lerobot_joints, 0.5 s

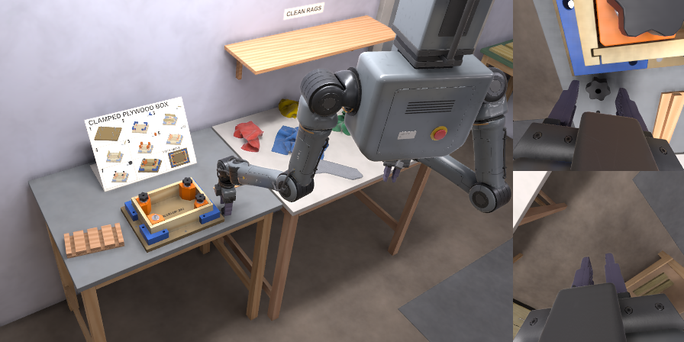R joints -32 12 -18 128 5 -94 30, 231 -180 228, 0 0 -100, -23 -97 0, 22. L joints -2 2 29 71 -7 -70 72, 342 429 39, 0 0 -100, 100 7 0, 58. Torso joints 748. Base. Camera -1039 721 1420, 74 -21 -64, -21 -97 8
{"right_j1.pos": -31.6, "right_j2.pos": 12.2, "right_j3.pos": -18.2, "right_j4.pos": 127.8, "right_j5.pos": 5.1, "right_j6.pos": -94.0, "right_j7.pos": 29.8, "right_grip.pos": 24, "left_j1.pos": -2.2, "left_j2.pos": 1.8, "left_j3.pos": 29.2, "left_j4.pos": 71.0, "left_j5.pos": -7.3, "left_j6.pos": -69.7, "left_j7.pos": 71.9, "left_grip.pos": 61, "t1.pos": 748.1, "forward.pos": 0.0, "left.pos": 0.0, "turn_left.pos": 0.0}

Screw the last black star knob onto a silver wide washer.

{"right_j1.pos": -31.6, "right_j2.pos": 12.2, "right_j3.pos": -18.2, "right_j4.pos": 127.8, "right_j5.pos": 5.1, "right_j6.pos": -94.0, "right_j7.pos": 29.8, "right_grip.pos": 24, "left_j1.pos": -1.0, "left_j2.pos": 2.5, "left_j3.pos": 28.6, "left_j4.pos": 66.3, "left_j5.pos": -6.6, "left_j6.pos": -66.4, "left_j7.pos": 71.6, "left_grip.pos": 49, "t1.pos": 748.2, "forward.pos": 0.1, "left.pos": 0.3, "turn_left.pos": 0.0}
